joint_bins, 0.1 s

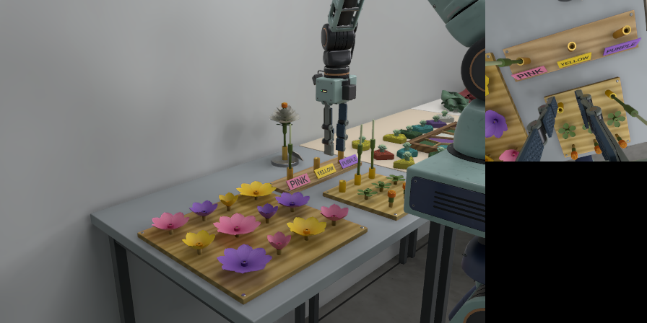R joints 0 36 -22 108 20 40 -34, 479 -150 111, 0 -1 -100, 0 -100 1, 37. Torso joints 383. Base. Camera -254 817 475, 71 -62 -32, -67 -75 -4

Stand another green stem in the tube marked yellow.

133 128 128 128 128 128 123 69 128 128 128 128
